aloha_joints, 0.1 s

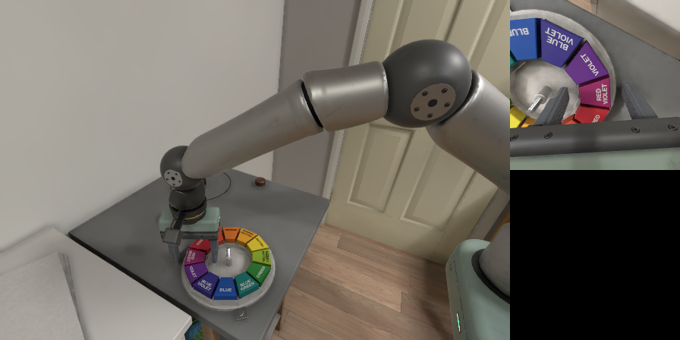R joints -29 54 -12 70 12 58 75, 641 244 852, 0 0 -100, 87 50 0, 72. Torso joints 494. Base. Camera 353 525 1302, 40 -76 -51, -88 -48 3
[-0.506, 0.942, -0.217, 1.218, 0.208, 1.005, 1.316, 0.66, 0.494, 0.000, 0.000, 0.000]

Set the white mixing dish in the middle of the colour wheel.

[-0.507, 0.934, -0.218, 1.217, 0.206, 1.015, 1.317, 0.66, 0.495, 0.000, 0.000, 0.000]
